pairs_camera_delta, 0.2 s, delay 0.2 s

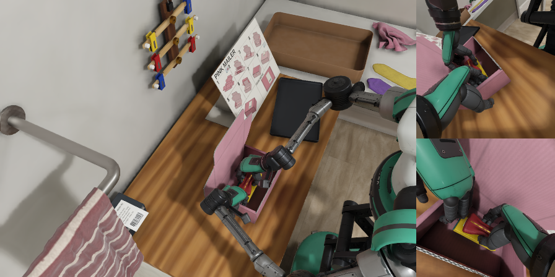R 146 155 1323, 4 62 78, -88 -35 32, 29, tips 15 24 125, 24 68 125, 6 69 125, -10 40 65, -21 39 59. L 102 247 1253, 6 64 77, -59 65 -48, 38, tips 15 -20 124, 21 -73 126, 4 -74 125, -12 -73 121, -27 -76 109. Base. Camera 1195, -4 -62 -79

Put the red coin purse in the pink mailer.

R: position x=+1 y=+2 z=+3 rotation rx=+0.0 ry=+0.2 rz=-0.2 grip=+32 thumb thumb_x=+0 thumb_y=-15 thumb_z=+0 index index_x=+0 index_y=+16 index_z=+0 middle middle_x=+0 middle_y=+18 middle_z=+0 ring ring_x=+0 ring_y=+0 ring_z=+0 little little_x=+0 little_y=+0 little_z=+0 | L: position x=-1 y=+0 z=+0 grip=-1 thumb thumb_x=+0 thumb_y=+0 thumb_z=+0 index index_x=+0 index_y=+0 index_z=+0 middle middle_x=+0 middle_y=+0 middle_z=+0 ring ring_x=+0 ring_y=+0 ring_z=+0 little little_x=+0 little_y=+0 little_z=+1 | base forward=+0 left=+0 turn_left=+0.0
